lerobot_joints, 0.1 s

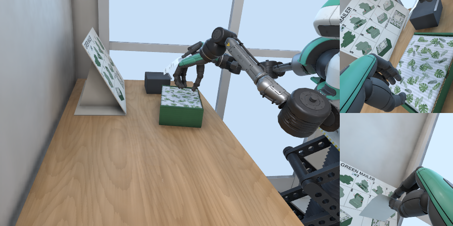R joints 56 54 -49 121 -26 -53 90, 643 -173 204, 91 10 -41, 42 -12 90, 0, tips 15 40 124, 17 51 126, 6 45 65, -10 43 58, -21 41 52. L joints 92 27 -61 89 63 -78 24, 617 22 144, 4 -2 -100, -85 52 -5, 25, tips 15 -27 124, 21 -66 125, 4 -66 125, -12 -67 121, -27 -70 109. Torso joints 178. Base. Camera 635 973 454, 4 -91 -41, -99 -8 8
{"right_j1.pos": 56.4, "right_j2.pos": 53.6, "right_j3.pos": -48.7, "right_j4.pos": 121.0, "right_j5.pos": -26.3, "right_j6.pos": -53.0, "right_j7.pos": 90.4, "right_grip.pos": 0, "right_thumb_x.pos": 15.2, "right_thumb_y.pos": 39.9, "right_thumb_z.pos": 124.4, "right_index_x.pos": 17.0, "right_index_y.pos": 51.1, "right_index_z.pos": 125.5, "right_middle_x.pos": 6.4, "right_middle_y.pos": 44.5, "right_middle_z.pos": 64.7, "right_ring_x.pos": -10.3, "right_ring_y.pos": 42.6, "right_ring_z.pos": 57.5, "right_little_x.pos": -21.4, "right_little_y.pos": 40.8, "right_little_z.pos": 52.4, "left_j1.pos": 92.0, "left_j2.pos": 27.3, "left_j3.pos": -61.0, "left_j4.pos": 89.0, "left_j5.pos": 63.0, "left_j6.pos": -77.6, "left_j7.pos": 24.1, "left_grip.pos": 26, "left_thumb_x.pos": 15.4, "left_thumb_y.pos": -26.6, "left_thumb_z.pos": 124.4, "left_index_x.pos": 20.7, "left_index_y.pos": -66.0, "left_index_z.pos": 125.2, "left_middle_x.pos": 3.9, "left_middle_y.pos": -66.4, "left_middle_z.pos": 125.1, "left_ring_x.pos": -12.5, "left_ring_y.pos": -67.1, "left_ring_z.pos": 121.4, "left_little_x.pos": -27.4, "left_little_y.pos": -69.5, "left_little_z.pos": 109.2, "t1.pos": 178.3, "forward.pos": 0.0, "left.pos": 0.0, "turn_left.pos": 0.0}

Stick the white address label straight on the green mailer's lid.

{"right_j1.pos": 59.4, "right_j2.pos": 44.6, "right_j3.pos": -52.9, "right_j4.pos": 122.0, "right_j5.pos": -26.4, "right_j6.pos": -62.3, "right_j7.pos": 83.8, "right_grip.pos": 1, "right_thumb_x.pos": 16.3, "right_thumb_y.pos": 45.6, "right_thumb_z.pos": 122.8, "right_index_x.pos": 18.0, "right_index_y.pos": 44.4, "right_index_z.pos": 123.2, "right_middle_x.pos": 6.5, "right_middle_y.pos": 44.5, "right_middle_z.pos": 64.8, "right_ring_x.pos": -10.4, "right_ring_y.pos": 42.3, "right_ring_z.pos": 57.0, "right_little_x.pos": -20.9, "right_little_y.pos": 40.7, "right_little_z.pos": 52.4, "left_j1.pos": 92.7, "left_j2.pos": 24.3, "left_j3.pos": -60.1, "left_j4.pos": 80.8, "left_j5.pos": 68.8, "left_j6.pos": -75.4, "left_j7.pos": 10.3, "left_grip.pos": 23, "left_thumb_x.pos": 15.4, "left_thumb_y.pos": -27.7, "left_thumb_z.pos": 124.6, "left_index_x.pos": 20.7, "left_index_y.pos": -65.8, "left_index_z.pos": 125.5, "left_middle_x.pos": 3.8, "left_middle_y.pos": -65.7, "left_middle_z.pos": 124.7, "left_ring_x.pos": -12.5, "left_ring_y.pos": -66.7, "left_ring_z.pos": 121.4, "left_little_x.pos": -27.4, "left_little_y.pos": -69.6, "left_little_z.pos": 109.2, "t1.pos": 178.7, "forward.pos": 0.0, "left.pos": 0.0, "turn_left.pos": 0.0}
